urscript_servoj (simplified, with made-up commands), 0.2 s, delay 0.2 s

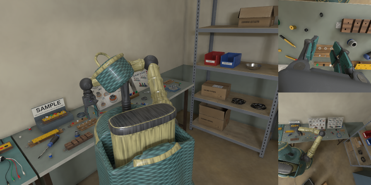R joints 123 21 81 118 119 80 85, 506 99 111, -1 -1 -100, -11 99 -1, 48. Torso joints 402. Base. Camera -663 253 735, 84 -38 -39, -43 -90 -6
servoj([2.1386, 0.3668, 1.4160, 2.0635, 2.0772, 1.3950, 1.4911])
rq_move(146)
set_torso([0.402])
set_base([0.000, 0.000, 0.0000])

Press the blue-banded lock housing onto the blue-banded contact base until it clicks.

servoj([2.1395, 0.1767, 1.4196, 1.9730, 2.0885, 1.3292, 1.6581])
